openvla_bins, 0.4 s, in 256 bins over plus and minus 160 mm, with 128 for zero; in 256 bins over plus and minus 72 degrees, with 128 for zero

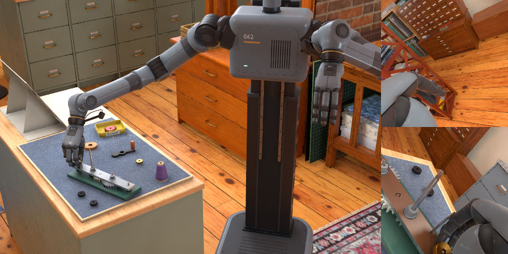R -427 129 2037, 3 89 46, -25 45 -86, 21, tips 17 29 123, 25 66 125, 6 66 124, -13 40 65. L 370 -46 1516, 4 89 45, 28 -45 85, 96, tips 17 13 122, 29 -106 123, 6 -107 125, -18 -107 121. Base. Camera 1094, -3 -89 -45

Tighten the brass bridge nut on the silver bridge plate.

128 129 128 129 144 136 13 127 126 128 129 129 129 128 128 128 128 128 126 128 128 128 128 128 128 255 128 128 128 128 128 128 128 128 128 128 128 128 128 128 128
